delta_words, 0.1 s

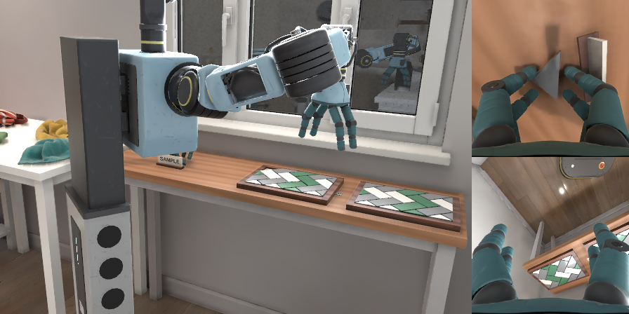R 220 231 969, 0 100 0, -53 0 85, 112, tips 19 -66 131, 19 66 131, -19 66 131, -19 -66 131. L -202 478 1613, 0 100 0, -69 0 -73, 36, tips 19 26 131, 19 -26 131, -19 -26 131, -19 26 131. Base. Camera 506, 1 28 96, 100 -3 0

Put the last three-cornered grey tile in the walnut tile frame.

R right 0t500500500i500500500m500500500r500500500 L down 12 tipaway 0 open 1t500500500i500500500m500500500r500500500
